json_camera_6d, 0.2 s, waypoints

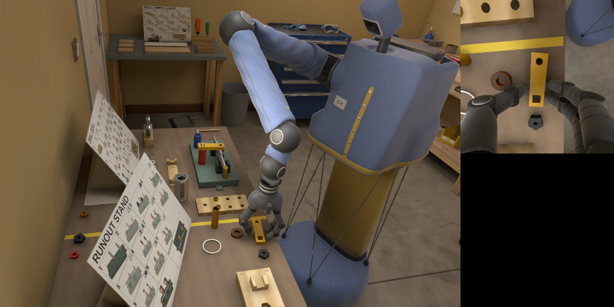R 99 258 1138, -9 84 54, 99 3 13, 41, tips 0 -32 177, 15 31 178, -15 31 179. Base. Camera 845, 8 -84 -53
{"arm": {"position": [0.099, 0.258, 1.138], "rotation": [-0.088, -0.546, 0.833, 0.992, 0.032, 0.125], "gripper": 0.041, "thumb": [0.000, -0.032, 0.177], "index": [0.015, 0.031, 0.178], "middle": [-0.015, 0.031, 0.179]}, "base": [0.000, 0.000, 0.000]}

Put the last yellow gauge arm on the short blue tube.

{"arm": {"position": [0.097, 0.262, 1.140], "rotation": [-0.083, -0.549, 0.832, 0.993, 0.028, 0.118], "gripper": 0.040, "thumb": [0.000, -0.032, 0.177], "index": [0.015, 0.031, 0.178], "middle": [-0.015, 0.031, 0.178]}, "base": [0.000, 0.000, -0.001]}
